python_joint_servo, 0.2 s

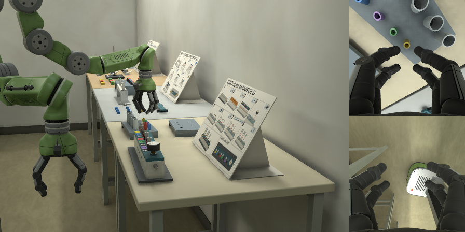R joints 43 -23 70 51 139 121 -100, 367 -461 935, 0 0 -100, -96 -27 0, 68, tips 18 -42 146, 18 42 146, -18 42 146, -18 -42 147. L joints 28 12 34 54 136 126 80, 514 425 939, 0 -1 -100, -89 47 0, 23, tips 19 19 147, 18 -19 147, -18 -19 147, -18 19 147. Torso joints 838. Base. Camera 680 -1531 1384, -2 97 -23, 100 2 0
right.servo_j([0.745, -0.408, 1.228, 0.885, 2.419, 2.106, -1.738])
right.gripper.move(0.068)
right.move_thumb(0.018, -0.042, 0.146)
right.move_index(0.018, 0.042, 0.146)
right.move_middle(-0.018, 0.042, 0.146)
right.move_ring(-0.018, -0.042, 0.147)
left.servo_j([0.488, 0.213, 0.600, 0.944, 2.376, 2.195, 1.397])
left.gripper.move(0.023)
left.move_thumb(0.019, 0.019, 0.147)
left.move_index(0.018, -0.019, 0.147)
left.move_middle(-0.018, -0.019, 0.147)
left.move_ring(-0.018, 0.019, 0.147)
torso.move(0.838)
base.move(0.000, 0.000, 0.000)

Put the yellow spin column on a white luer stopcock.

left.servo_j([0.488, 0.211, 0.581, 0.952, 2.392, 2.162, 1.418])
left.move_index(0.018, -0.020, 0.147)
